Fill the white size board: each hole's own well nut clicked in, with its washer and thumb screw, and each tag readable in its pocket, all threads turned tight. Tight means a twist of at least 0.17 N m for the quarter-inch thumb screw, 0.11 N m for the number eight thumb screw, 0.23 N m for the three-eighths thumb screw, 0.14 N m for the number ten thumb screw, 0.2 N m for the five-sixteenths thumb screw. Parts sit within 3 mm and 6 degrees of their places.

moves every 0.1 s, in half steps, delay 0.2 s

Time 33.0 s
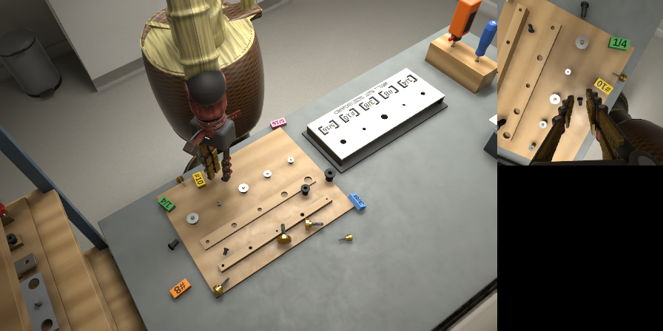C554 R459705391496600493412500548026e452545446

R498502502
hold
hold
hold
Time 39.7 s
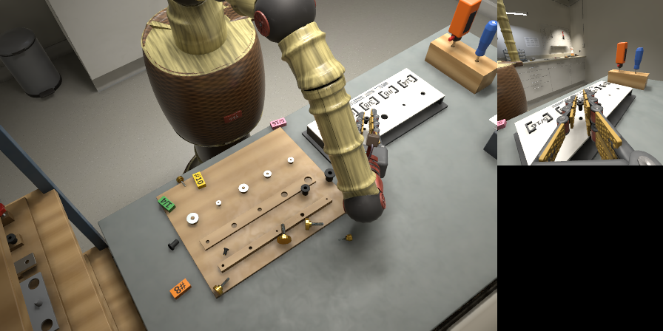C554 R554697419521516597598500479014e502605410

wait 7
R496496503
hold
R496496501
R496496501
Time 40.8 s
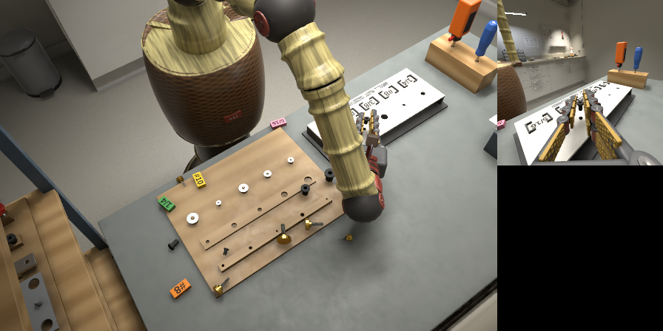C554 R554697419521516596598500478014e501605410

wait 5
R498502500
R498508502500500498500
R496516503
R497520505500500498500
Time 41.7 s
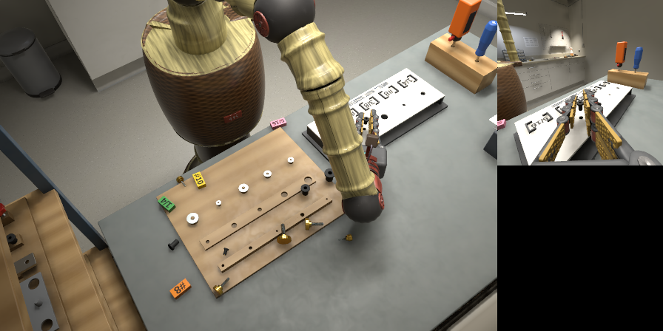C554 R554697419521516596598500478014e501605410

R496520503
R498516502
R498510502
R498506502
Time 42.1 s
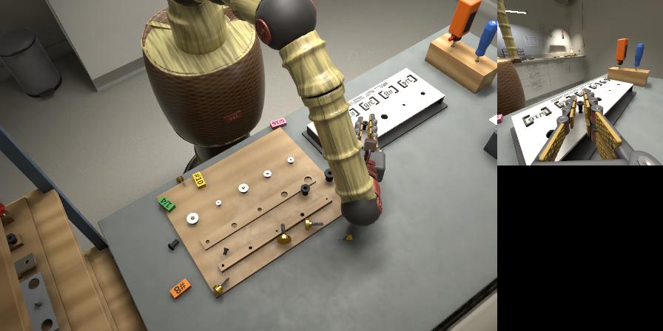C554 R554702419521515596598499478014e502609409

hold
hold
hold
R496496501498500498507
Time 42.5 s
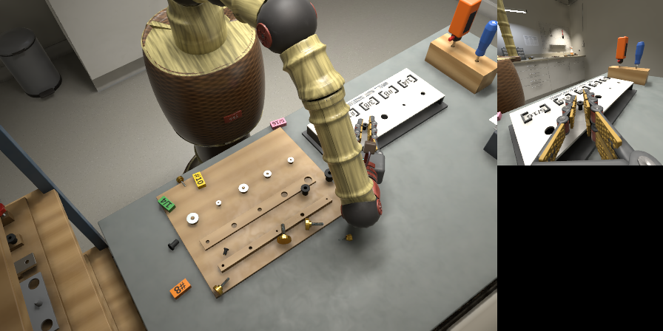C554 R554703419521515596598499478014e502611409

hold
R496496501500500500500
hold
hold
R498496502
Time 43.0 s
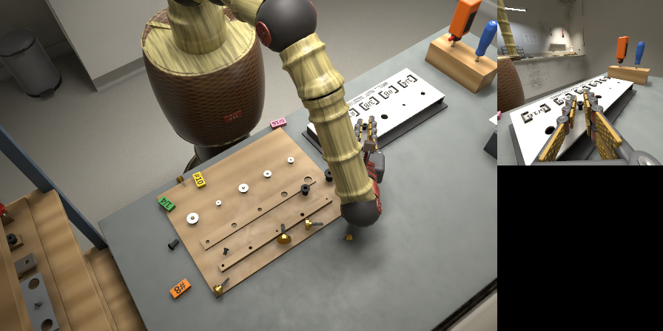C554 R554703419521516596598499478016e502610409

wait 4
R498492500
R498488500
R496480501
R496476503500500500518
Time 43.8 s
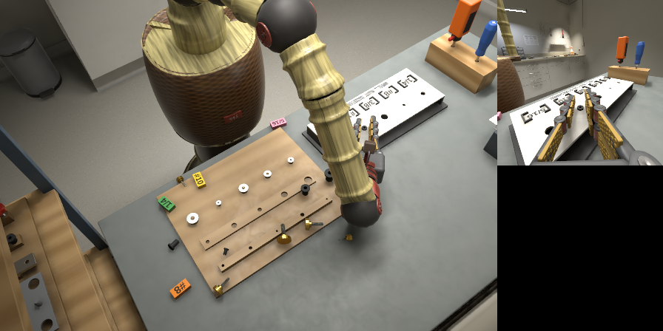C554 R554703419521516596598499478021e502610409

R496472501498500498500
R493474497494500499500
R488478492487500498500
R486482488482498499500
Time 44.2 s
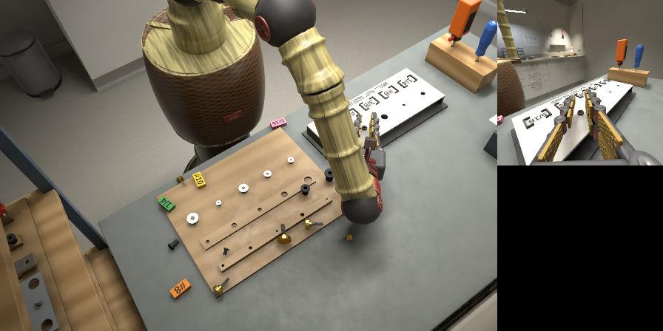C554 R554699419522516596598499478021e502607409

R481488485475498498500
R478494479469496499500
R476496476463496498500
R473496474459496499500
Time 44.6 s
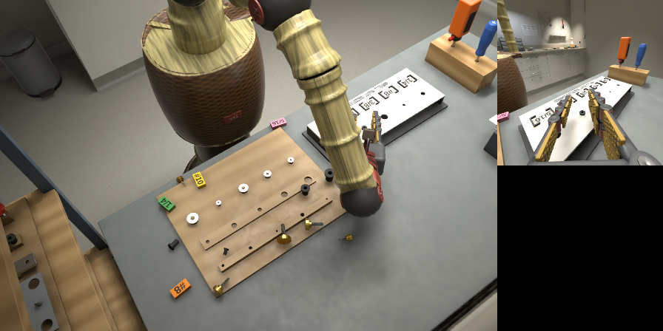C554 R552696417521527594598495479039e499598411

R473496474459494499500
R473496474460494501500
R473498472460492501500
R473498472460492501500
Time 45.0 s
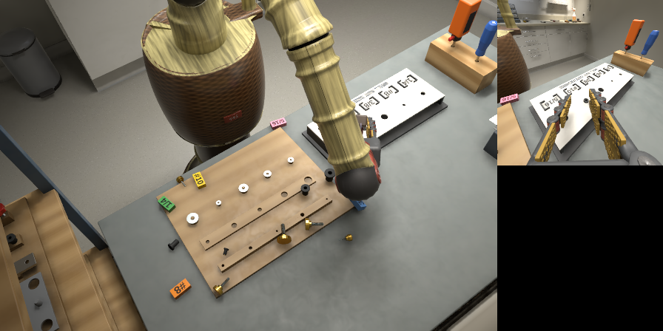C554 R547696412519550584598489484039e495585416

R471498473460490501500
R473498472460490501500
R473498472460490503500
R473500474460490503500
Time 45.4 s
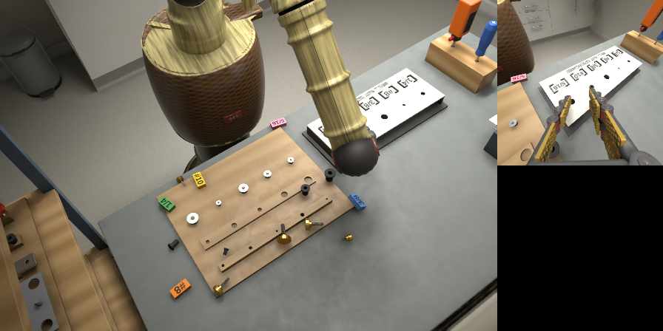C554 R542697406516571568599486492039e491573422

R471500473458490505500
R471500473460490505500
R473498472460490505500
R473498472460490505500
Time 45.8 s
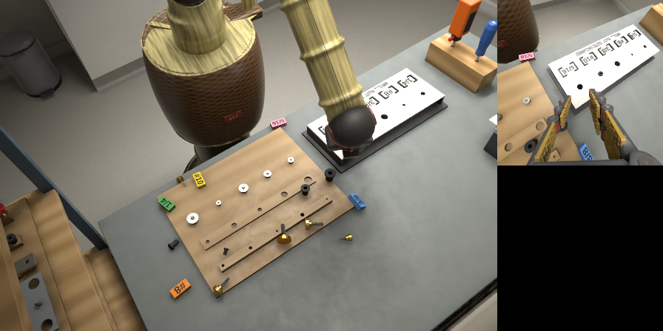C554 R537698400511588547599487503039e488563430

R473500472461490507500
R474502476463488508500
R478504479469490507500
R481504481475492506500
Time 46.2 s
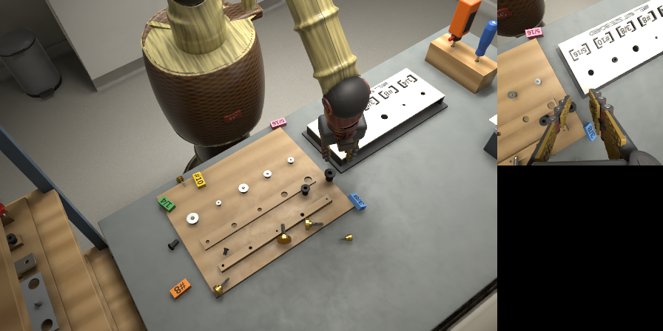C554 R532698394506597522599491513039e486555439

R483508485480494503500
R486508492484496503500
R491506497
R496504499
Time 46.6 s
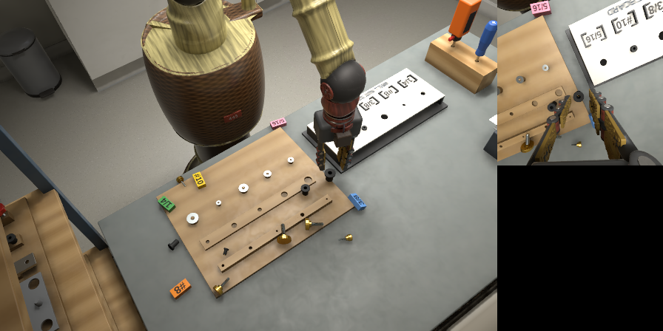C554 R529700390501600504598498520039e485552443

hold
R498500500
hold
hold
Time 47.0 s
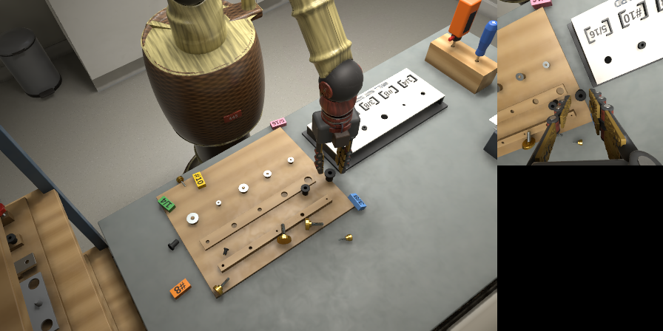C554 R528701389500600500598499520039e485552444

hold
R496502501
R498508500
R498514500
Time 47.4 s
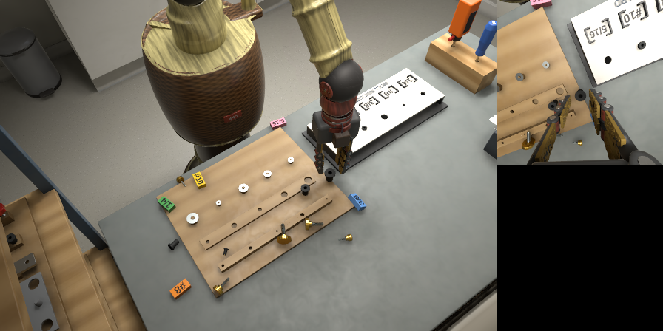C554 R528701389500600500598500520039e486552444

R498516500498500500500
R498516502
R498516502
R498512500500500500500
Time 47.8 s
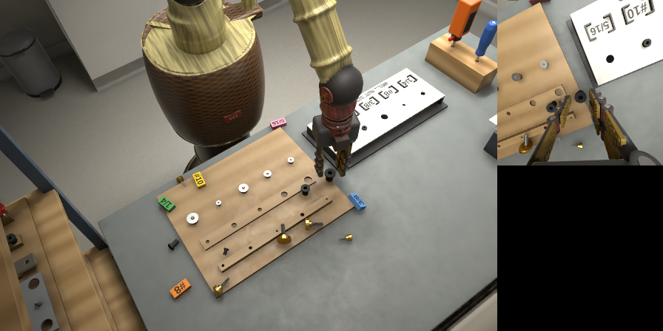C554 R528705389500600500598500520039e487554442

R496508501
R498502500
hold
hold
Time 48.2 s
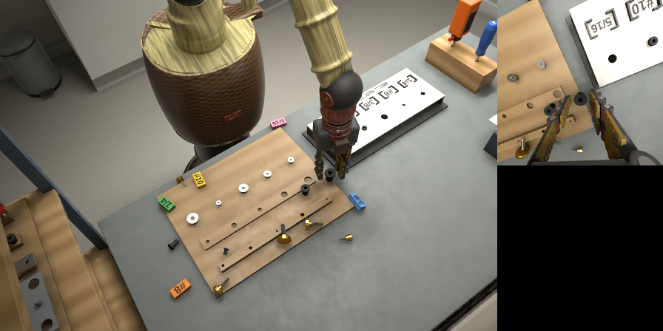C554 R528708389500600500598500520039e488556441

R496496501500500500486
hold
hold
hold
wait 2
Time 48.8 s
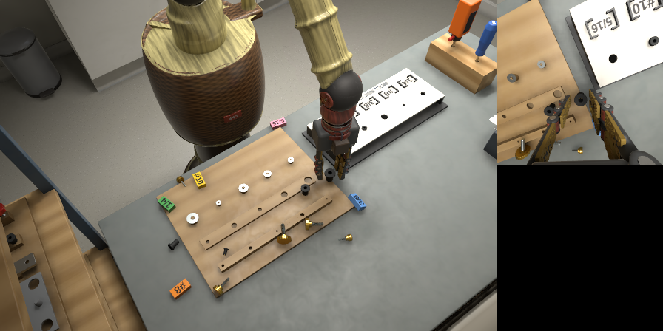C554 R528708389500600500598500520039e488556441

hold
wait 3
R498494502
R498488502
R498482500
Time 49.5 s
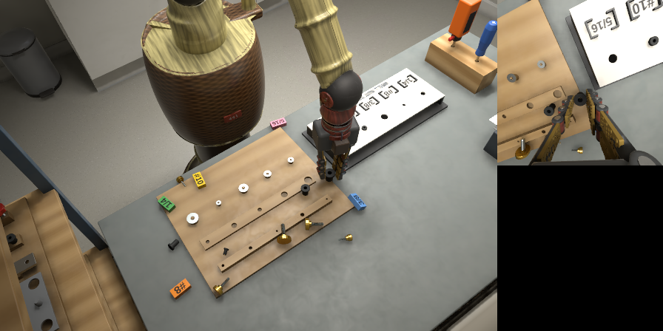C554 R528708389500600500598500520027e488556441

R498476500
R501472504500498500500
R508468509500496500500
R518464519500494500500
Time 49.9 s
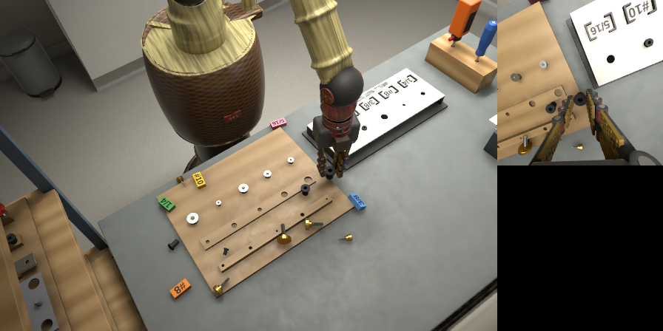C554 R528705389500600500598500520026e487554442

R527462528500490500500
R542462542500484500500
R551466550500480500500
R563470560500478500500
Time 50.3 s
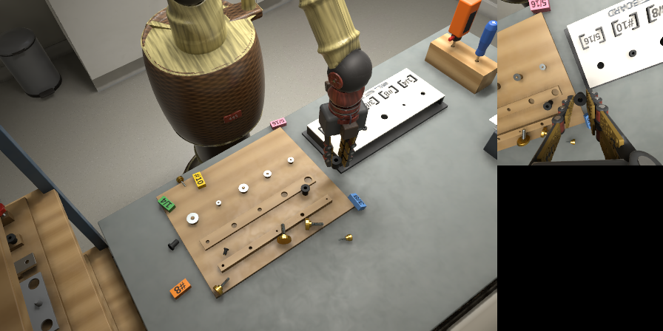C554 R533698393500600499597500526026e487551447

R568474565502476498500
R575480570502474498500
R575484570502474498500
R575488572500474500500
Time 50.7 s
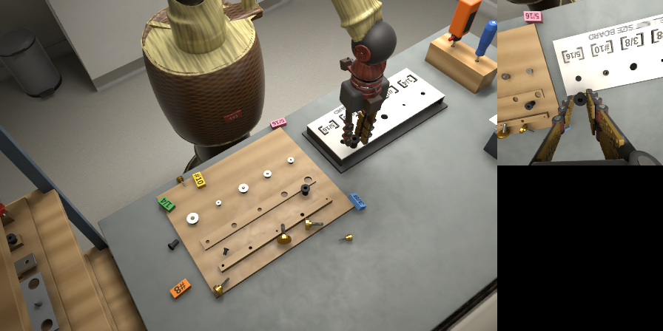C554 R546693406500600499591500541026e491548455

R573488569500474500500
R568490565502476498500
R558496557502478498500
R546502545502482498500
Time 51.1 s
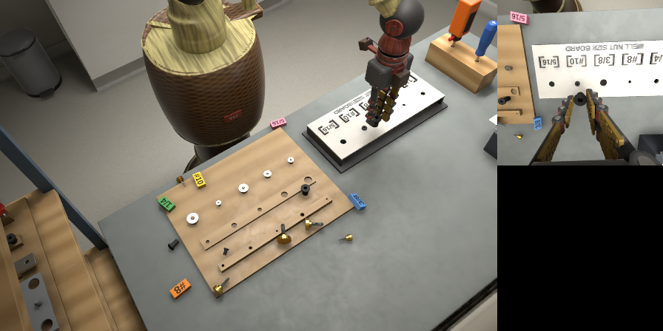C554 R562691420499600499582501557026e497549462

R534506533502486498500
R520510521502492498500
R510512512
R503510506
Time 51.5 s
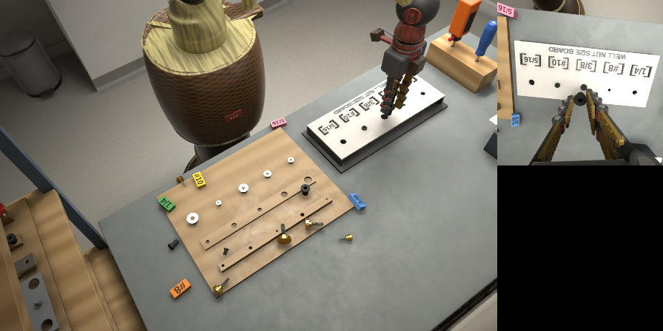C554 R571692429500600499575500566026e502550466

R500506502
hold
hold
hold
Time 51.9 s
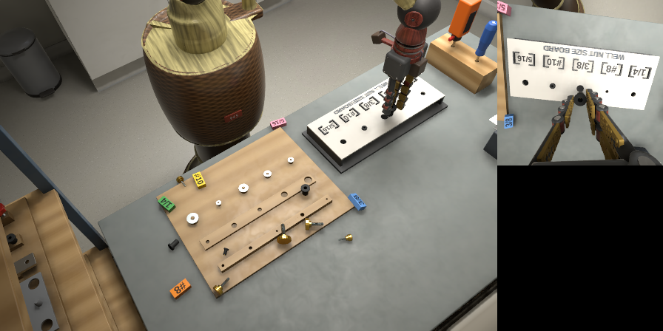C554 R572695430501600500575500566026e504552466

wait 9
R495500505498498500500
R491504508498498502500
R490508512498500502500
R490512510498500502500
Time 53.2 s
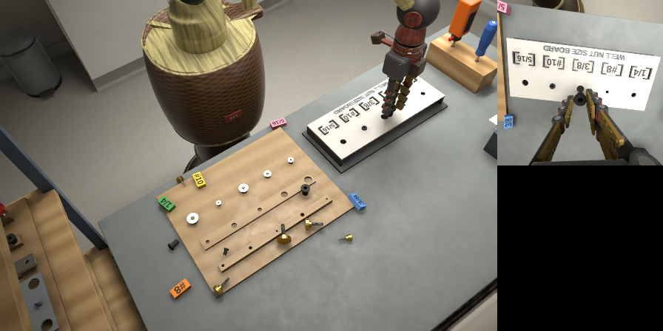C554 R572695430500600499574500567026e504552466

R491514510498500502500
R495512505498500502500
R496508503
R496504501
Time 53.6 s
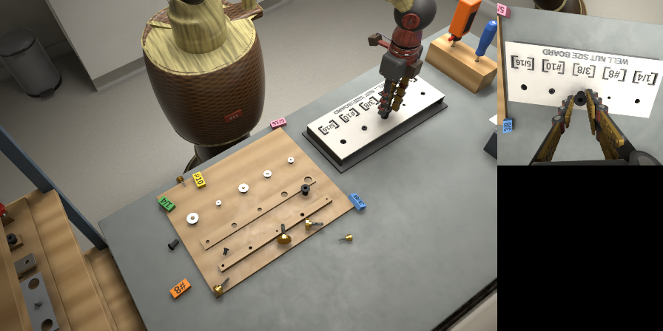C554 R570698432498600498574502567026e506553466

hold
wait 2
R496502501
R496506501
R496512501
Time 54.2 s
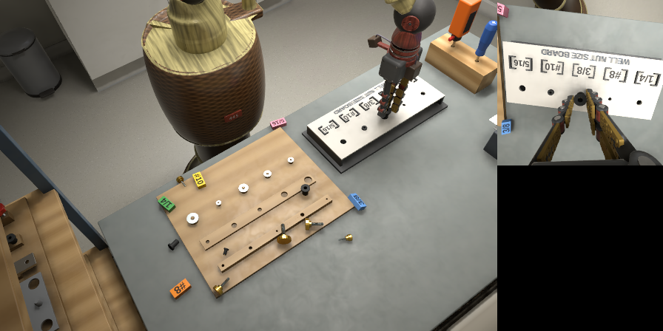C554 R570699432498600498574503567027e506554466

R498512500
R496512501
R496508501
hold
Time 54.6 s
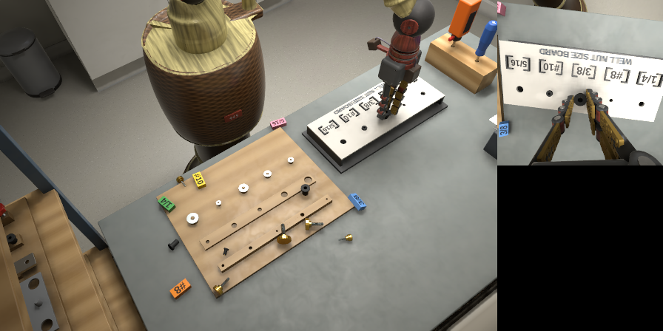C554 R570702432498600498574503567027e508555466

hold
hold
R498496500500500500508
hold
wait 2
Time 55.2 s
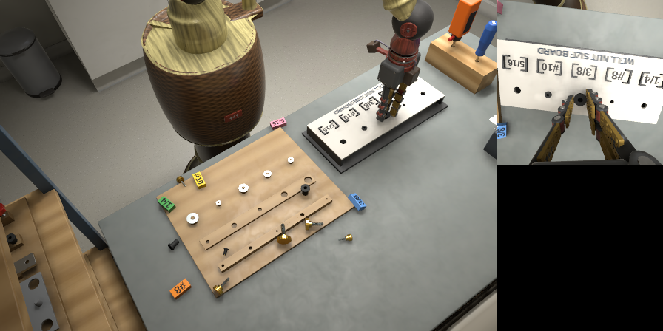C554 R570703432498600498574503567027e508556465

hold
hold
hold
hold
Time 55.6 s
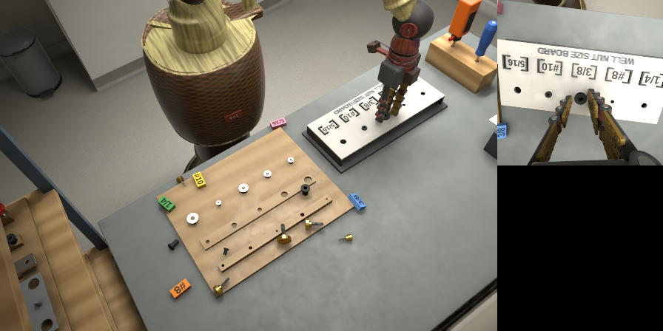C554 R570703432498600498574503567035e508556465

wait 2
R496492503
R496488503
R496480501
R496476499
R491472495500502500500
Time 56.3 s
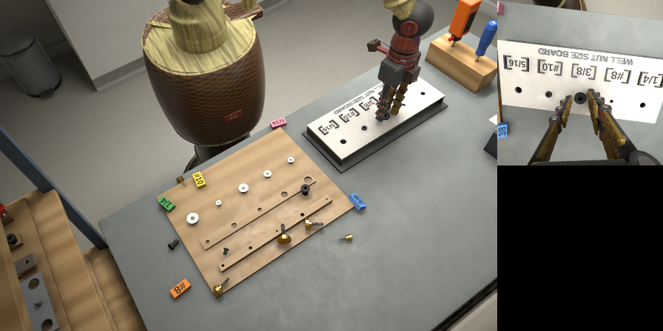C554 R570702432498600498574503567035e508555466

R484474489500504500500
R470478477500508500500
R455482465500510500500
R439490450500514500500
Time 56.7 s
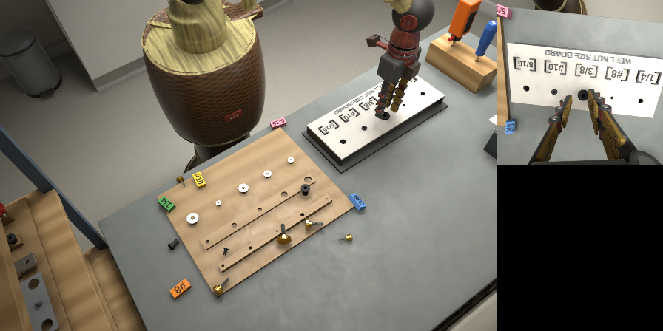C554 R568698430498600498576503565035e505553466

R429494439500518498500
R417498429500522500500
R410500426500522500500
R408500423500522500500
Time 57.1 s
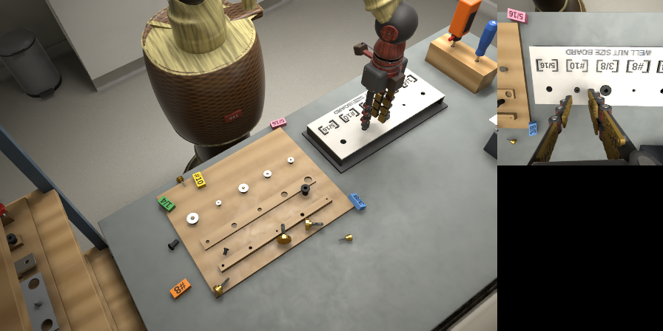C554 R556696419499600499582502557035e499550462

R408502423500522500500
R408502423500524500500
R410502422498524500500
R410502424498522500500
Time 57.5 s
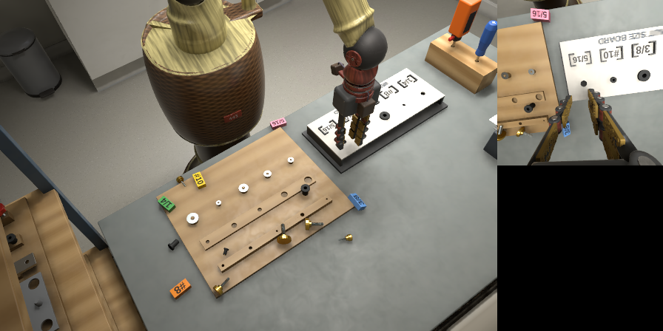C554 R539697403499600500590501543035e490549454

R414504427498522500500
R424508436498520500500
R436510446498516500500
R450510460500510500500
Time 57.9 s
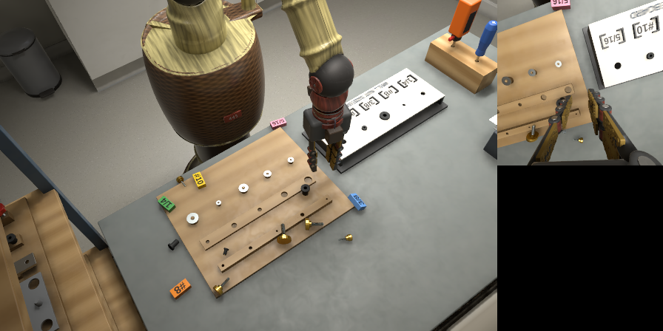C554 R521698388500600500596500528035e482550446

R465508472500508500500
R481508485
R491506495
R498502500
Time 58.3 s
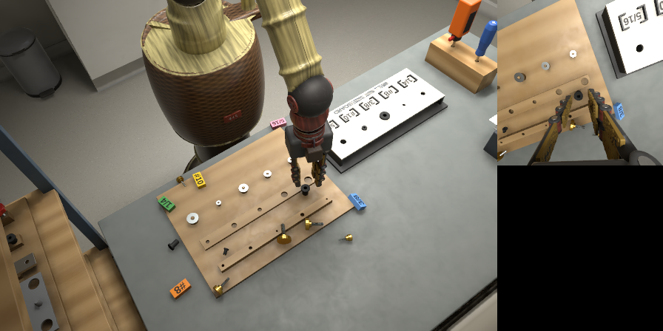C554 R513701380501600500598499521035e477552440

R498498500498500500500
hold
hold
hold
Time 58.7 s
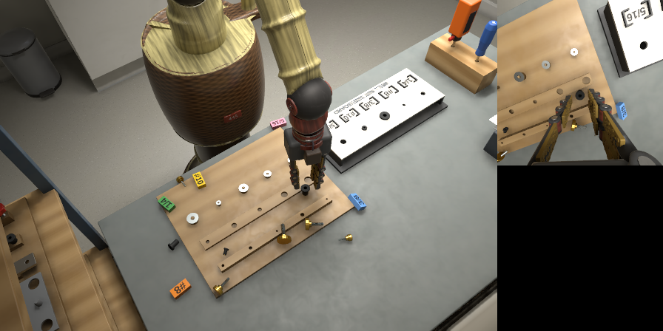C554 R512702379500600499598500521035e477553439

R498502500
R498506500
R496512503
R496514501498500500500
R496518501
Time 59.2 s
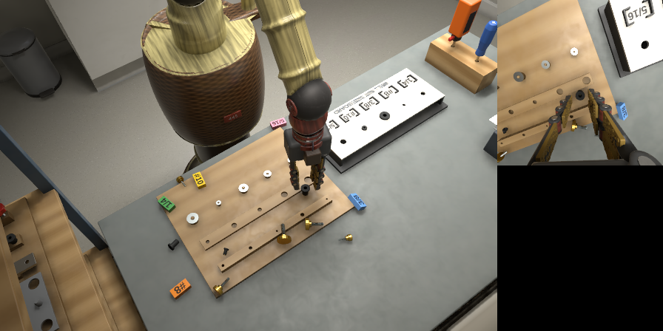C554 R512703379500600499598500521035e478553439

R498518500
R498514502
R498508502
R496502501
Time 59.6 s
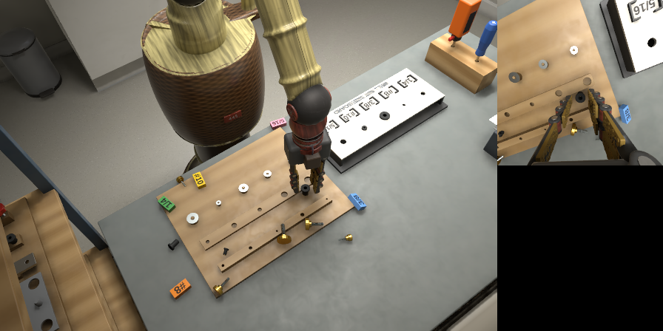C554 R512707379500600499598501521035e479555437

hold
hold
R498498502500500498485
hold
